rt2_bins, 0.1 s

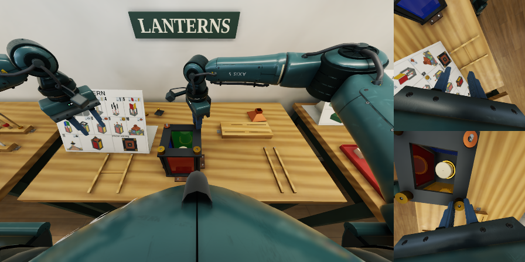R 471 -1 200, 0 0 -100, 93 37 0, 22. L 400 339 253, -1 0 -100, -72 70 0, 40. Base. Head 0 49. Camera 108 0 566, 66 0 -75, 0 -100 0

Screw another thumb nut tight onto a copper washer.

0 128 128 128 128 128 84 255 128 128 128 128 128 128 162 128 128 128 128 128
